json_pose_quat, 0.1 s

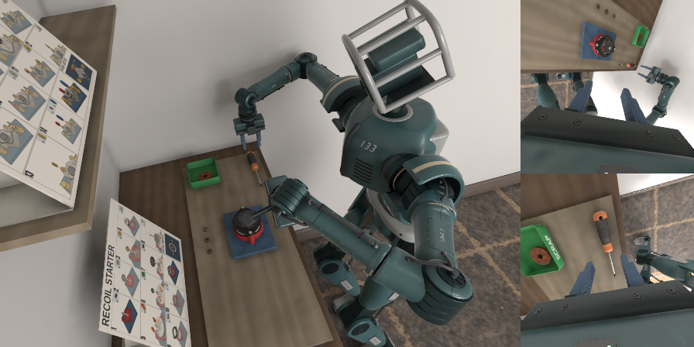R 357 -408 136, 1 0 -100, -100 0 -1, 48. L 396 123 343, 3 -65 -76, 0 -76 65, 52. Base. Camera 523 754 1030, -12 -74 -67, -97 24 -10
{"right": {"position": [0.357, -0.408, 0.136], "rotation": [0.002, -0.708, 0.706, -0.005], "gripper": 0.048}, "left": {"position": [0.396, 0.123, 0.343], "rotation": [0.348, 0.937, 0.003, 0.013], "gripper": 0.052}, "base": [0.000, 0.000, 0.000]}

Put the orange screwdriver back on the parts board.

{"right": {"position": [0.357, -0.408, 0.154], "rotation": [0.001, -0.707, 0.707, -0.004]}}
